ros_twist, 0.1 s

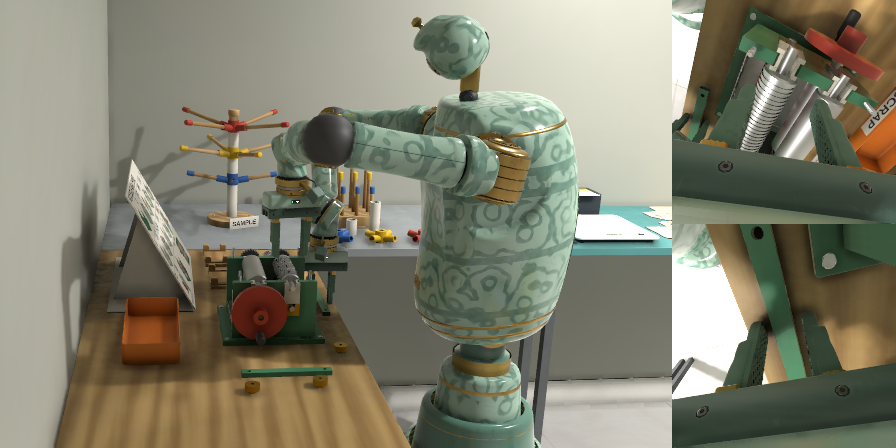R 338 -213 12, 1 0 -100, 100 10 1, 32. L 423 11 192, 0 0 -100, 95 32 0, 50. Base. Camera 503 1817 708, -9 -97 -25, -100 8 5

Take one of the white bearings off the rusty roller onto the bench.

right_twist: {linear: {x: 0.000, y: 0.000, z: 0.000}, angular: {x: 0.00, y: 0.00, z: 0.00}}
right_gripper: {position: 0.032}
left_twist: {linear: {x: 0.000, y: -0.095, z: 0.024}, angular: {x: 0.02, y: 0.01, z: -0.69}}
left_gripper: {position: 0.050}
cmd_vel: {linear: {x: 0.000, y: 0.000}, angular: {z: 0.00}}
